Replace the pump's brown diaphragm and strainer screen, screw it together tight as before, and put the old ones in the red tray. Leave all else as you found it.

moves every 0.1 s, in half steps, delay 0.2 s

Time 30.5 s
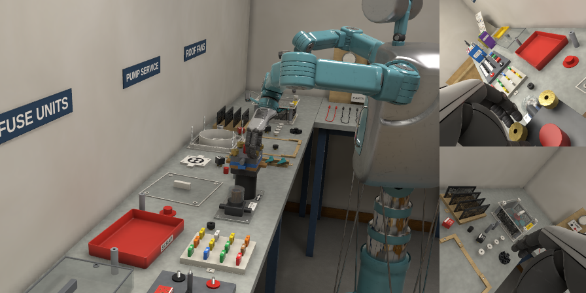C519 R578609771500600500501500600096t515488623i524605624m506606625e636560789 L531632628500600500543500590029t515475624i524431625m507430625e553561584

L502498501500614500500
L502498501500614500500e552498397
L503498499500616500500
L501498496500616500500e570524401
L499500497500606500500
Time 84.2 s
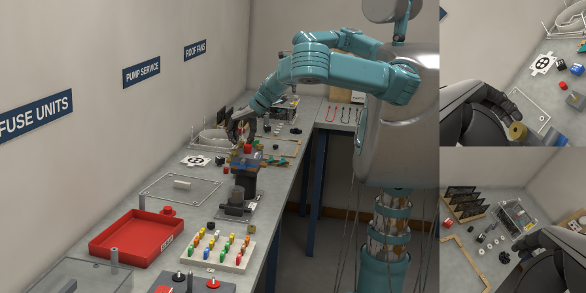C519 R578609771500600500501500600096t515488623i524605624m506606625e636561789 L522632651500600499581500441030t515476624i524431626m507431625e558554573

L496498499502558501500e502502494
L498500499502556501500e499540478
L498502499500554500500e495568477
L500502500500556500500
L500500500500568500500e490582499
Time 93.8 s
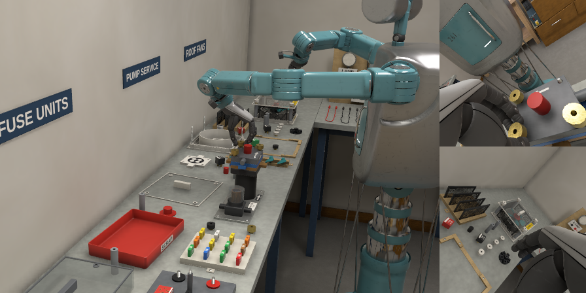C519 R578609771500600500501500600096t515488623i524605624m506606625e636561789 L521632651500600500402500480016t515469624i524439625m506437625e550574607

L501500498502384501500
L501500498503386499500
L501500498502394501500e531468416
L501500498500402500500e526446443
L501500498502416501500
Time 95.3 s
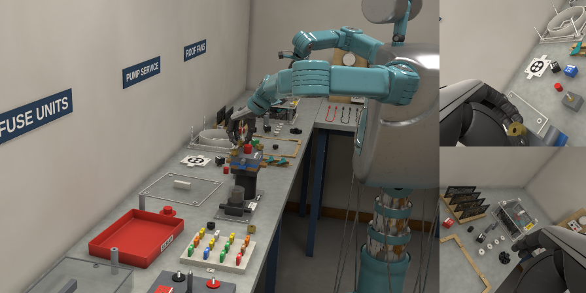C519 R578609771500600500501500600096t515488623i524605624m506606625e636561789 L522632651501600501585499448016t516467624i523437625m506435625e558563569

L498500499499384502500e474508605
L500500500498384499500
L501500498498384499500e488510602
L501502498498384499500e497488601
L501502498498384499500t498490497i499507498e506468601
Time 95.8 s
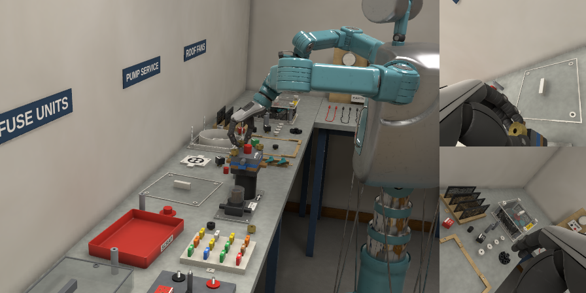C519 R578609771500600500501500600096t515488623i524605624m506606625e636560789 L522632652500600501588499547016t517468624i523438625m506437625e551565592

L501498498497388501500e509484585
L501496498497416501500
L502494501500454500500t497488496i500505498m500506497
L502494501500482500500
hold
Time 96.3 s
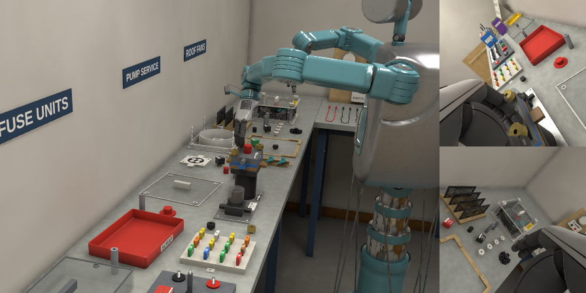C519 R578610771500600500501500600096t515488623i524605624m506606625e636560789 L521632651500600500511500599016t517469624i523439625m506438625e551563614

L500498500500500500500t498492497i499502499m500505498
Lt499493498i499502500
hold
Lt500492498
hold
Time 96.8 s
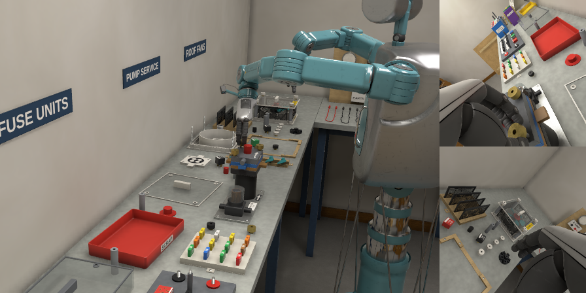C519 R578609771500600500501500600096t515488623i524605624m506606625e636560789 L522631652500600500503500600017t514470624i523439624m506437625e552564615

L497486501500504500500
L496472505500510500500
L490476516500530500500
L484494528500554500500
L476510538500572500500e502488505
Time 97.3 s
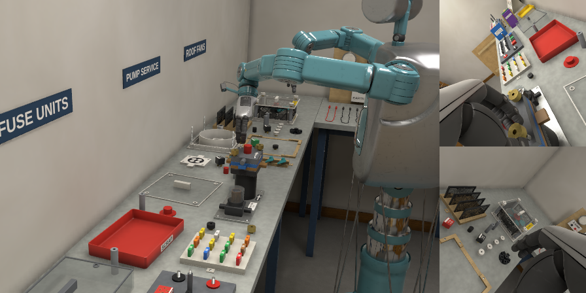C519 R578609771500600500501500600096t515488623i524605624m506606625e636560789 L521628652500600500506500600017t514470624i523439625m506437625e552562615

L475518542500580500500t501491498e502488501
L474524544502582501500t501490498i500503499m500506498e500492494
L474530544502584501500t501488497i499504499m500507498
L473534542500584500500i499505498
L475538542500582500500m500507497
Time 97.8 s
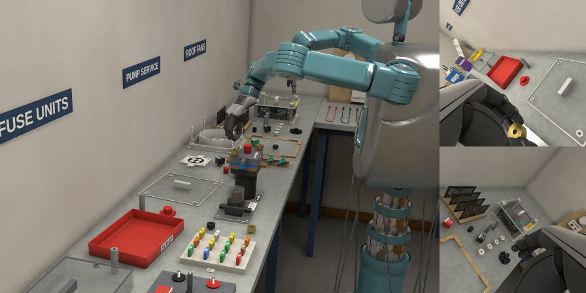C519 R578609771500600500501500600096t515488623i524605624m506606625e636560789 L516630662500600500563500577017t515469624i523439625m506437625e552559615

L475542542502580501500e494518479
L475544542502580501500e495520477
L475548542502580501500e496524482
L474554540503580499500e496530486
L474560540503578499500
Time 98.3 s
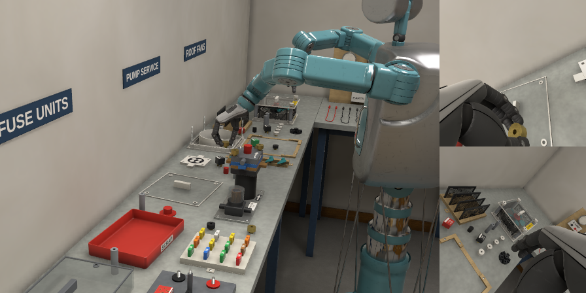C519 R578609771500600500501500600096t515488623i524605624m506606625e636560789 L509640673500600499599500513016t515469624i523439624m507437625e551563611

L476566538502574501500
L480574533502564501500
L482580528502554501500e508576520
L487574519502534501500
L493562508502516501500
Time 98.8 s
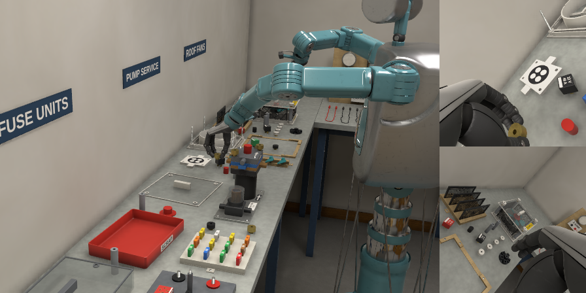C519 R578609771500600500501500600096t515488623i524605624m506606625e636560789 L503657683500600499585499448016t515469624i523439624m507437625e551575611

L497546501
L500536500t500491497i500503499m500505498
L498520499t500496499i500501500m500502499
Lt500501500i500499500m500499500
L500500500t500501500
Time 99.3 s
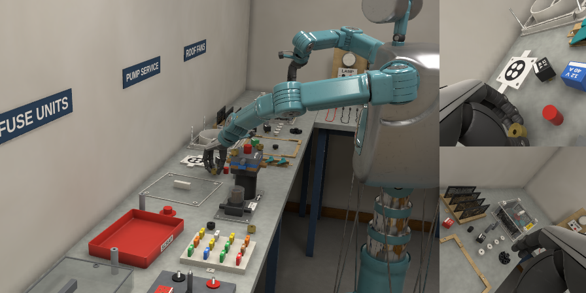C519 R578609771500600500501500600096t515488623i524605624m506606625e636560789 L501671685500600500575500434016t515469624i523439624m507437625e553588616

Lt500502500i500498500m500499500
Lt500502500i500498500m500498500
Lt500505500i500495500m500496500
Lm500496500
Li500496501
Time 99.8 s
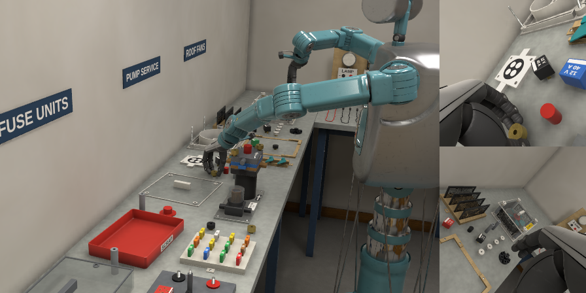C519 R578609771500600500501500600096t515488623i524605624m506606625e636560789 L501672686500600500576500435021t515472624i523437625m507435625e554589616

L500494500i500497501
L500478500
L500458500
L501438498500504500500
L504426493500512500500
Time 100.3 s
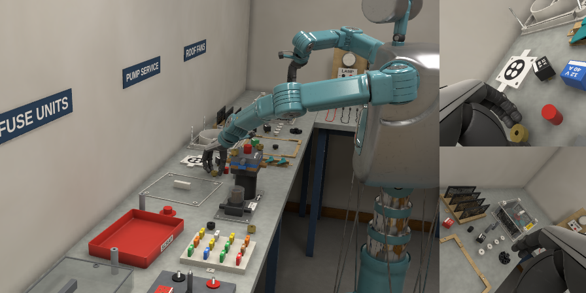C519 R578609771500600500501500600096t515488623i524605624m506606625e636560789 L501670685500600500576500435030t515476624i523431625m507431625e553587615

L513412487501528498500e486442455
L519410481499544497500e492446444
L524416474500558500500e497466435
L527430471500566500500
L528442467500572500500
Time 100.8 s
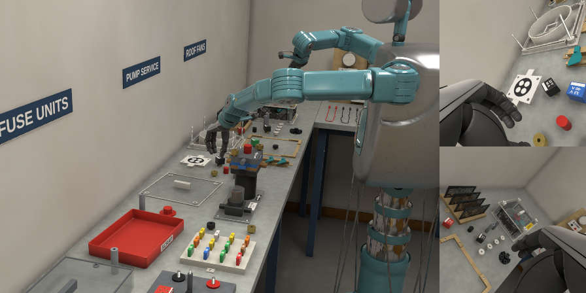C519 R578609771500600500501500600096t515488623i524605624m506606625e636561789 L504651683500600500562500422030t515476624i523431625m507431625e550574605

L531450466501576498500
L531458466501578498500
L531464466501580498500
L533468467499580497500e499502515
L533474465499580497500e498496525
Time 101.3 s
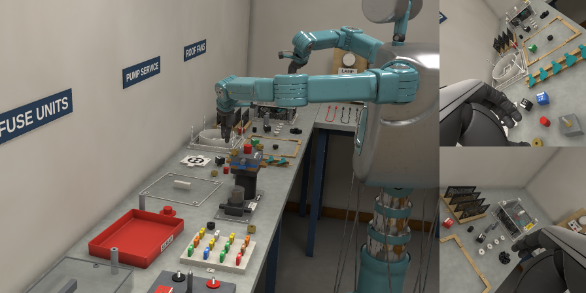C519 R578609771500600500501500600096t515488623i524605624m506606625e636560789 L511635675499600500503500400030t515476624i523431625m507431625e551576594

L533476465500580500500e497494528
L533478465500580500500e497494535
L533482465498580499500e497492539
L533484465499580497500e500492538
L533488465499582497500e501492534
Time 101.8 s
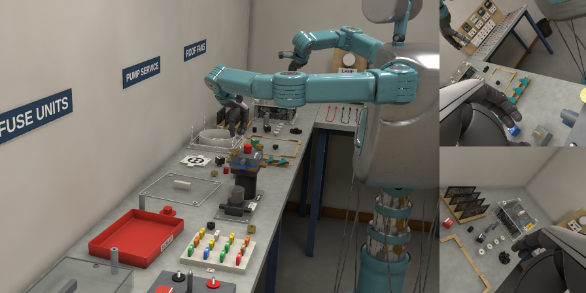C519 R578609771500600500501500600096t515488623i524605624m506606625e636560789 L519627666499600501436500423030t515476624i523431625m507431625e550575599

L533490465498582499500e501490528
L533492465498582499500e502492518
L533494465498580499500e501490511
L533498465498580499500e501472503
L533502467498578499500e500458500
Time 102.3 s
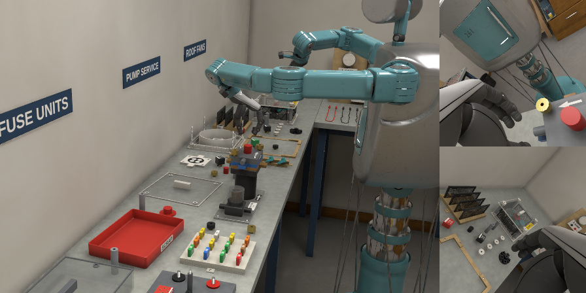C519 R578609771500600500501500600096t515488623i524605624m506606625e636560789 L528624656499600501401500486030t515476624i523431625m507431625e550573605

L530506468498572499500e501456496
L524514474500560500500e500478494
L514526484500538500500e499502496
L507538492498518499500t500495500i500505500m500504500e499516502
L503540497e501514504
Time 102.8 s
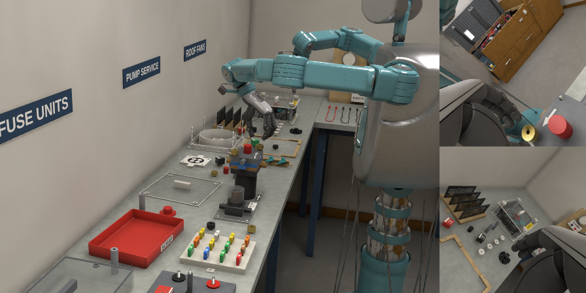C519 R578609771500600500501500600096t515488623i524605624m506606625e636561789 L536625648499600500414499550030t515476624i523431625m507431625e550565605

L502532501t500495500i500505500m500505500e501512503
L500516500t500495500i500505500m500505500e500510500
Lt500501500m500505500
Lt501494498i500503499m499501499
L500500500t502482494i499507497m499506497
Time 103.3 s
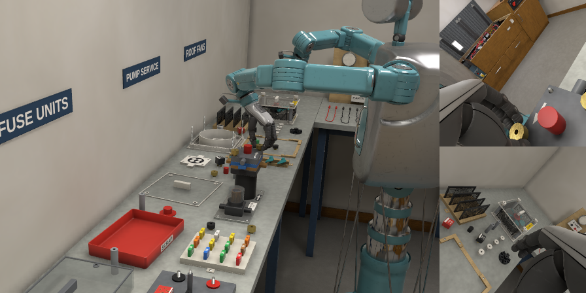C519 R578610771500600500501500600096t515488623i524605624m506606625e636560789 L537633647500600500418500557020t515472625i523437626m507436625e550568605

Lt504471489i498512495m499511494
Lt504471488i498512495m499512494
L503498499501498498500t504471488i498513495m499512494
L503498499502464501500t504472489m500512495
L503498499500418500500e500504456
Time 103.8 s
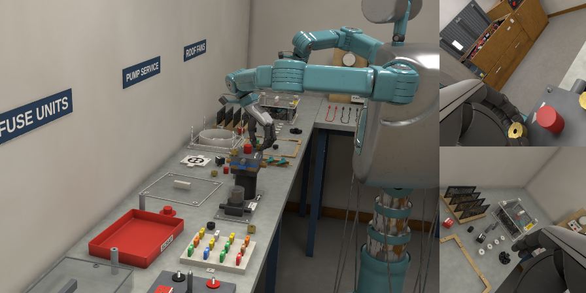C519 R578609771500600500501500600096t515488623i524605624m506606625e636561789 L537633647500600500418500557015t515469623i523439625m506438624e550568605

L501498496500390500500
L501500496501384498500
L501500496501384498500e515500400
L503498497500382500500
L503498497500382500500e531486392
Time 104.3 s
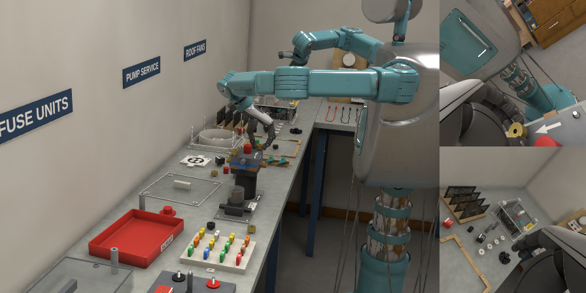C519 R578609771500600500501500600096t515488623i524605624m506606625e636560789 L537633647500600500402500482015t514469624i524439625m506438624e551570593

L501500496503384499500
L501500496503386499500e539478412
L501500496500390500500
L503500499500404500500e531454452
L503498499503424499500
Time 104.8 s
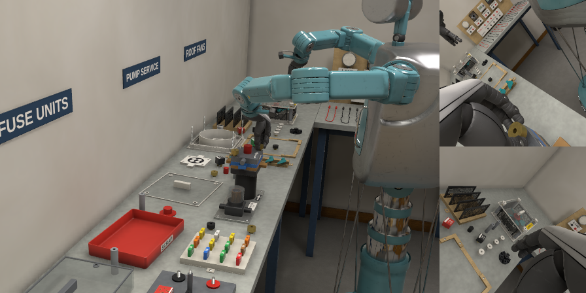C519 R578610771500600500501500600096t515488623i524605624m506606625e636560789 L537633647499600499466499406015t514468623i524439625m506437624e558567568

L503500499503436499500
L503500499501442498500i497515495m499514494
L505500498501442498500e508488490
Re499496502 L504500499500440500500e505522485
L503500499500436500500e503544484
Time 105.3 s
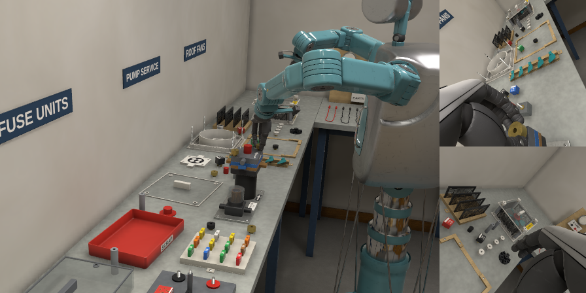C519 R578609771500600500501500600096t515488623i524605624m506606625e636560789 L537633647500600500528500404014t514468623i524439625m506437624e563556561

L503500499500434500500e497554490
L503500499500416500500
L503500499500396500500
L502500501500386500500
Re502508501 L500500500500384500500
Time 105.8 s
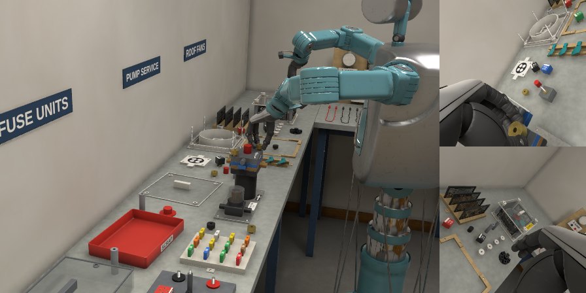C519 R578609771500600500501500600096t515488623i524605624m506606625e636560789 L537633647500600500581499441014t515467623i524438625m506437625e563565560

L500500500500382500500e458504610
L500500500500382500500
L502500501498384499500e477482610
L501500496498388499500t504479492i497513495m499510495e488456602
L501500496500418500500t503492498i499505498m500505498e498458569
